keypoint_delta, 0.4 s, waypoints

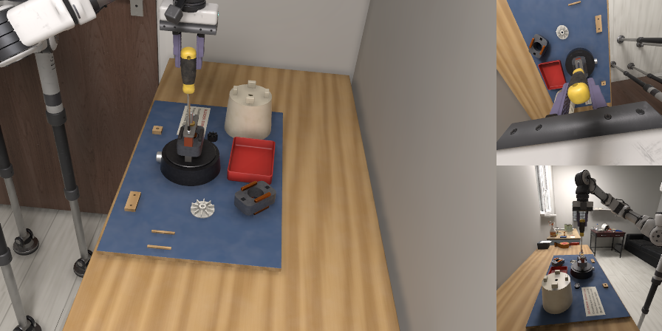R -85 508 992, 0 100 0, -100 0 3, 32. Base. Camera 827, 5 61 79, 100 -8 0

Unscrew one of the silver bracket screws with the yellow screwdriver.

R501502497459500517539500482 B500500500
